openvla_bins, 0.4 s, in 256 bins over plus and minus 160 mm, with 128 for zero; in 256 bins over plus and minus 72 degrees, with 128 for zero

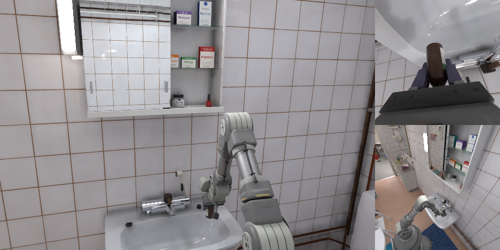R 107 400 1287, -14 59 79, -98 2 -19, 41. Camera 784, 2 -97 -24

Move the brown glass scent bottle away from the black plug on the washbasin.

185 131 157 128 142 131 3
